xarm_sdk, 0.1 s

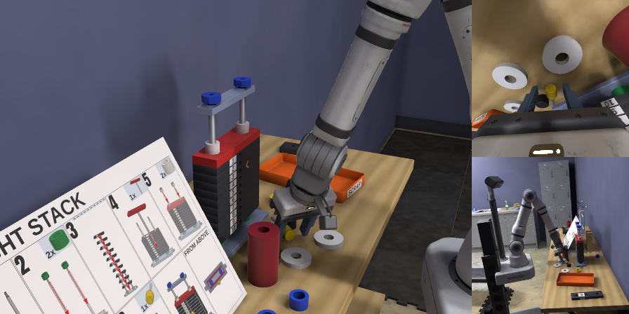R 424 -92 842, 23 -34 -91, 82 57 0, 50. Camera 347 801 1378, 19 -90 -39, -98 -21 0
arm.set_servo_cartesian([423.6, -91.9, 842.0, -179.8, 24.4, 124.6])
arm.set_gripper_position(386)

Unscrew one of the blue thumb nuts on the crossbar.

arm.set_servo_cartesian([418.5, -84.3, 863.8, -180.3, 24.0, 124.4])
